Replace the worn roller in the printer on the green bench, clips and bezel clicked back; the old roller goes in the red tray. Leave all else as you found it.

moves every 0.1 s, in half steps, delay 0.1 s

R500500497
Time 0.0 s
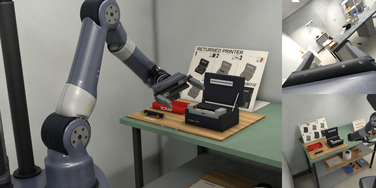C515 R526587549542507409413531462110e462522557

B504503500
B513510500
R501500501 B525519500
B535526499
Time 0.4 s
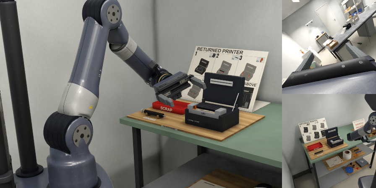C515 R529587554542507409413532462110e466522563

B541530499
B543532500
B541530500
B534525499
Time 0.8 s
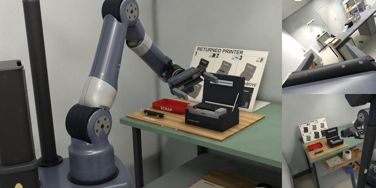C515 R543587574541507409413531463110e479522582

B524517499
B511508500
hold
hold
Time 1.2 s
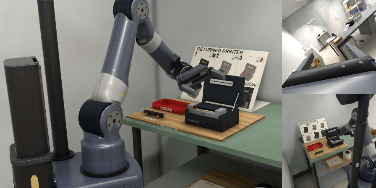C515 R547587580541507409413531463110e484522588

hold
hold
R501504518514500509460
R501510543529498520460
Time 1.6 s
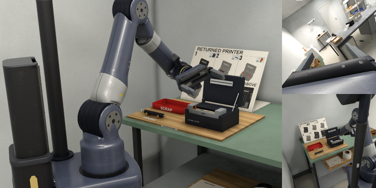C515 R548587581541512409412530464109e483522588

R504518570543494534460
R506526589551490543460
R507530605556484549460
R507536608556478552460
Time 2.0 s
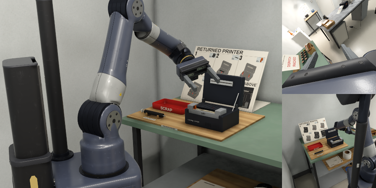C515 R549593601537554424407515466072e480520587

R506542609553474549460
R504546611552472547460
R504552613551468546460
R504556613549466542466
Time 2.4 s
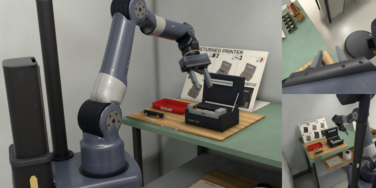C515 R550603626523588459414498449036e484522589

R504560613549466539500
R501562608548468534500
R502554588539476527500
R502540561528484518500
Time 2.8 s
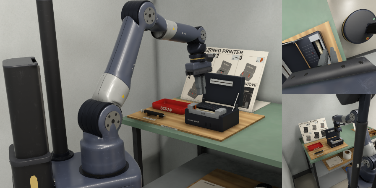C515 R551615649504600493429498430011e493529595

R500520530517492509500
hold
hold
R499500496
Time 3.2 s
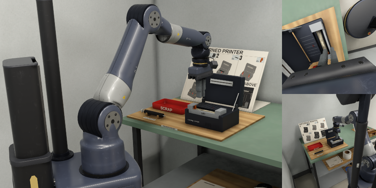C515 R551618653500600500431500427011e495530596

hold
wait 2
R497498494
hold
hold
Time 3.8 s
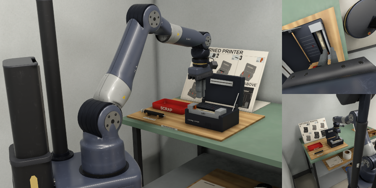C515 R551618653500600500431500427011e494530595

hold
R507526496500498500500
R514554495
R514560495
R510550496
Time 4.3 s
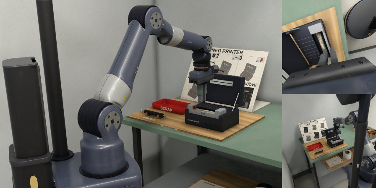C515 R553626652500600500432500427011e498533598

R504538496
R499528496
R497522497
R497518497
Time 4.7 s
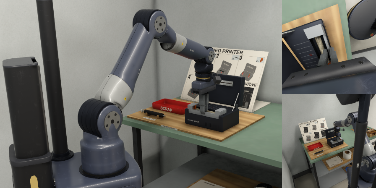C515 R553634652500600500432500427011e500535599

R501510499
hold
hold
R500498500500500500489
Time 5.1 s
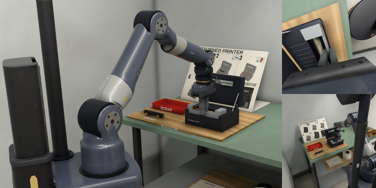C515 R553636652500600500432500427011e500536600

hold
hold
hold
hold
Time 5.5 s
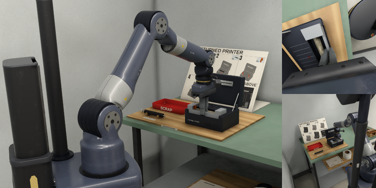C515 R554636652500600500432500427006e500536600

hold
R500494497
R500490497
R500488497
R500484497
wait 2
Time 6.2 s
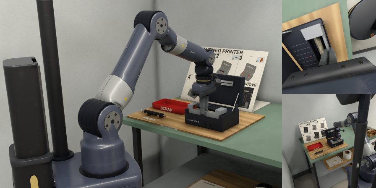C515 R554634652500600500432500427006e500535599

hold
hold
R493476493
R484456482
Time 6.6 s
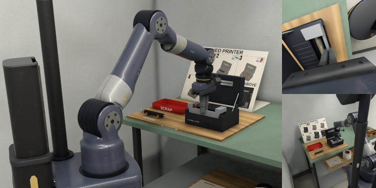C515 R553633652500600500432500427006e499535599

R462466459
R447498440
R459536453
R481566477
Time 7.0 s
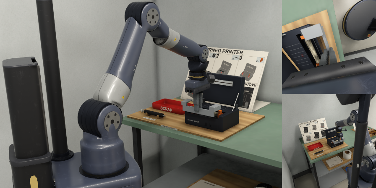C515 R545632642500600500432500427006e493528592

R495576494
R500566500
R503548503
R504526502
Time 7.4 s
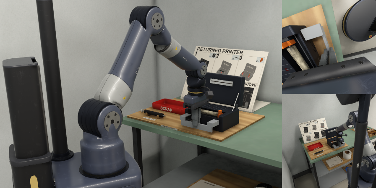C515 R544647642499600500432499427006e498533597

R503510500
R501502499501500499511
hold
R499500499
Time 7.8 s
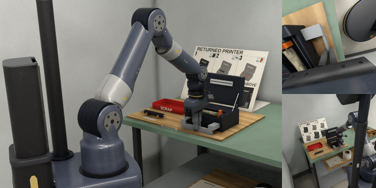C515 R545649642500600500432500427017e499534598

hold
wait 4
R500498500
hold
hold
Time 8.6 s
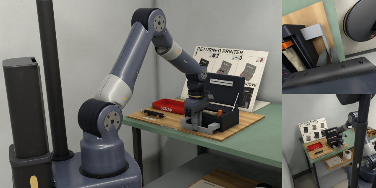C515 R545649643500600500432500427017e499534598

R500498497
hold
R500494497
R500480497
R500466497500504500506
R507458496507524499500
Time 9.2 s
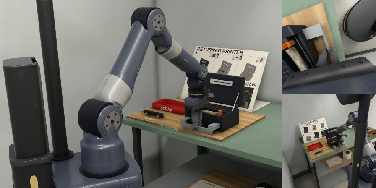C515 R545645643500600500431500428017e497532596

R514456495514546501500
R519454494518556502500
R519456496518556502500
R521460497517558501500
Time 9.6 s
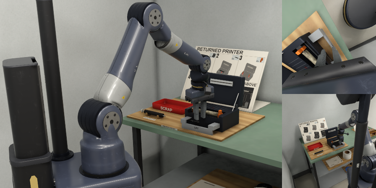C515 R549635642502599512409507459023e495527590

R526464498517558501500
R528472498517558501500
R531478501518558499500
R532486503517556501500
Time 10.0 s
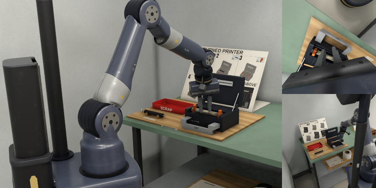C515 R555629642510597523400509504023e493525585

R532490503517556501500
R534494504517558501500
R535496506518558499500
R538500506518556499500
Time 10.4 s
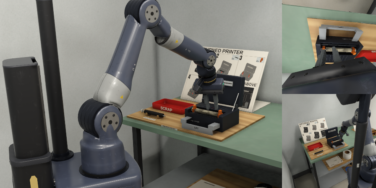C515 R563628643521593529412505547023e494525584

R537502504517554501500
R521500502511532500500
R506498500503510500500
hold
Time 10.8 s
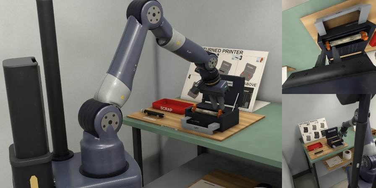C515 R568628644528591530427500568023e495526585

hold
R503510500
R506520503
R507520505
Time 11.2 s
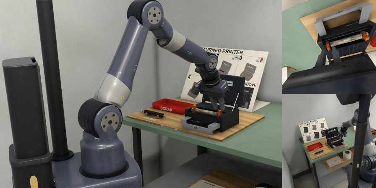C515 R569631645528591530427500568023e497527586

R504516504
R503510503
hold
hold
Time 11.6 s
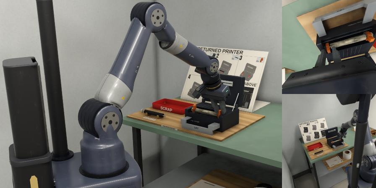C515 R570633646528591530427500568023e498528588

R499498496501500499477
hold
hold
hold
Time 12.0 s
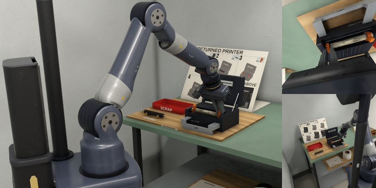C515 R570633646529591531427500568009e498528587

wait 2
R499494499
R499488499
R499478499
R503474500
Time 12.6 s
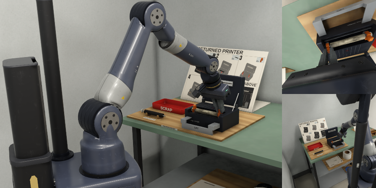C515 R570631646529591531427500568009e497527587

R511474509
R520480522
R528490534
R534498537
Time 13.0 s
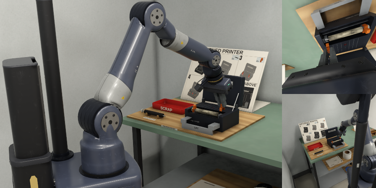C515 R574627650528591531427500568009e499529589

R523508525
R510514510
hold
R499502496500500500514
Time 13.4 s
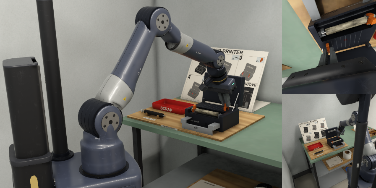C515 R578629654529591531427500568009e502533592

hold
hold
R499498499
hold
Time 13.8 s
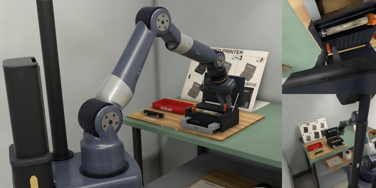C515 R578629654528591530427500568023e502533591

hold
R489478494
R475460491
R446466506
R418488527
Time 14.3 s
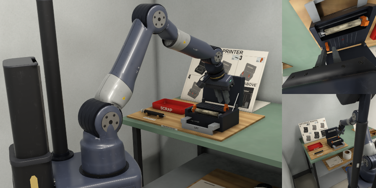C515 R571624654528591531427500568023e497528589

R408502536
R409512538
R411520536
R417524534
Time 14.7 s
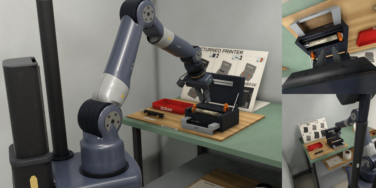C515 R551626663529591531427500568023e488525592

R447514519
hold
R499498499
hold
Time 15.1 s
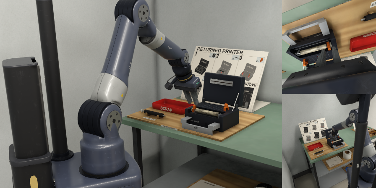C515 R545628666529591531427500568023e485525593

R500500500
R504506502
R505514506
R505518506
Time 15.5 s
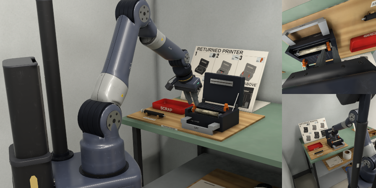C515 R545630667528591531427500568023e486526595

R504516504
R503508500
hold
hold
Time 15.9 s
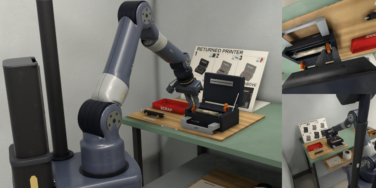C515 R546632668528591531427500568023e487527596

R500500497499500501477
hold
R499498499
hold
hold
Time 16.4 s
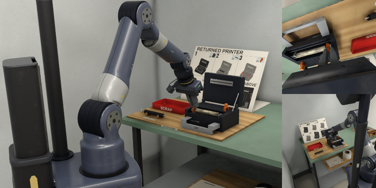C515 R546633668528591530427500568009e488527597

hold
R500492497
R500486497
R497478497
R500476500
